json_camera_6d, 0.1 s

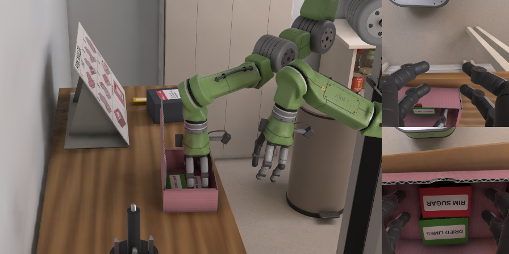R 13 140 1596, 0 89 45, 7 45 -89, 109, tips 18 -62 147, 18 62 147, -18 63 147, -18 -62 147. L 187 107 1524, -24 88 42, 8 45 -89, 44, tips 19 30 147, 18 -30 146, -18 -30 147, -18 30 147. Base. Camera 866, 3 -89 -45
{"right": {"position": [0.013, 0.140, 1.596], "rotation": [0.998, -0.030, 0.059, 0.067, 0.448, -0.892], "gripper": 0.109, "thumb": [0.018, -0.062, 0.147], "index": [0.018, 0.062, 0.147], "middle": [-0.018, 0.063, 0.147], "ring": [-0.018, -0.062, 0.147]}, "left": {"position": [0.187, 0.107, 1.524], "rotation": [0.967, 0.179, 0.183, 0.085, 0.450, -0.889], "gripper": 0.044, "thumb": [0.019, 0.030, 0.147], "index": [0.018, -0.030, 0.146], "middle": [-0.018, -0.030, 0.147], "ring": [-0.018, 0.030, 0.147]}, "base": [0.000, 0.000, 0.000]}

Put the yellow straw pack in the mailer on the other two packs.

{"right": {"position": [0.014, 0.108, 1.579], "rotation": [0.998, -0.031, 0.058, 0.066, 0.448, -0.891], "gripper": 0.108, "thumb": [0.018, -0.062, 0.147], "index": [0.018, 0.062, 0.146], "middle": [-0.018, 0.062, 0.147], "ring": [-0.018, -0.062, 0.146]}, "left": {"position": [0.188, 0.107, 1.524], "rotation": [0.967, 0.179, 0.183, 0.085, 0.449, -0.889], "gripper": 0.044, "thumb": [0.019, 0.031, 0.146], "index": [0.018, -0.031, 0.147], "middle": [-0.018, -0.031, 0.147], "ring": [-0.018, 0.031, 0.147]}, "base": [0.000, 0.000, 0.000]}
